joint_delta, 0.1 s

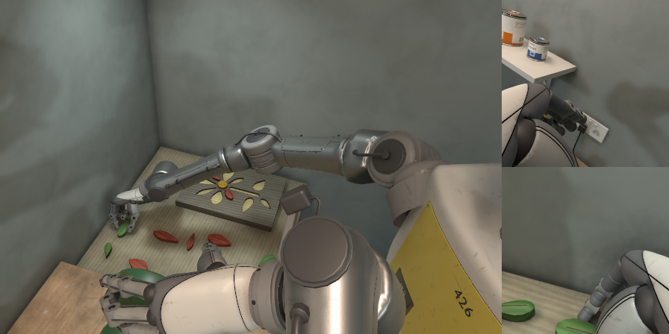R joints 33 52 -52 49 92 -17 19, 699 -558 20, 20 41 -89, 90 -43 0, 14, tips 15 26 134, 17 66 135, 7 47 78, -11 44 69. L joints 96 53 -49 129 -120 89 -40, 512 -24 629, 34 -72 -60, -91 -42 0, 104, tips 9 10 133, 25 -112 135, 6 -113 135, -11 -113 131. Torso joints 886. Camera 475 233 1039, -15 -71 -69, -99 13 9

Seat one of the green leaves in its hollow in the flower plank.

R500500500500499500501486t501512497i502489497m500500497r500500497
